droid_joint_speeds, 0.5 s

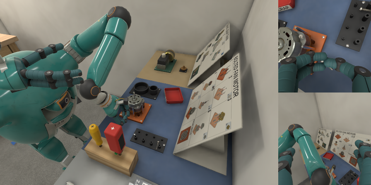R joints 91 77 -1 142 83 -55 144, 386 -55 1213, 53 84 -9, 83 -53 -16, 126, tips 0 -75 146, 12 74 147, -12 74 147. L joints 150 42 -110 121 -86 80 28, 445 81 861, 33 34 -88, 29 -92 -24, 0, tips 0 7 128, 12 -4 130, -12 -5 130. Torso joints 350. Base. Camera 697 -286 1387, -33 68 -66, 92 39 -6

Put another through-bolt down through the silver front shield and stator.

[0.02, 0.00, -0.01, -0.01, 0.01, -0.01, 0.00, 0.00, 0.000, 0.000, 0.000, 0.000, 0.000, 0.000, 0.000, 0.000, 0.000, 0.16, -0.33, -0.12, 0.16, -0.11, 0.41, 0.32, 1.00, 0.000, 0.000, 0.000, 0.000, 0.000, 0.000, 0.000, 0.000, 0.000, -0.003, 0.000, 0.000, 0.000]
